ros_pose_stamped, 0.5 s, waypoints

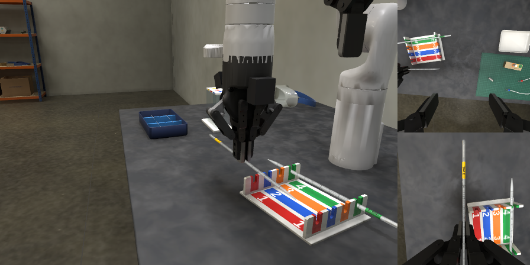R 372 -268 102, 0 0 -100, -100 -1 0, 4. L 375 -27 272, 0 0 -100, 0 100 0, 85. Camera 611 154 283, -34 -89 -31, -93 36 0
right_pose: {position: {x: 0.3716, y: -0.2684, z: 0.1018}, orientation: {x: -0.710, y: 0.704, z: -0.003, w: 0.001}}
right_gripper: {position: 0.0037}
left_pose: {position: {x: 0.3753, y: -0.0265, z: 0.2719}, orientation: {x: 0.000, y: -1.000, z: 0.000, w: 0.000}}
left_gripper: {position: 0.0854}

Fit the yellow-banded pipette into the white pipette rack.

right_pose: {position: {x: 0.3289, y: -0.2142, z: 0.0807}, orientation: {x: -0.752, y: 0.659, z: 0.001, w: -0.002}}
right_gripper: {position: 0.0000}
left_pose: {position: {x: 0.3753, y: -0.0262, z: 0.2720}, orientation: {x: 0.000, y: -1.000, z: 0.000, w: 0.000}}
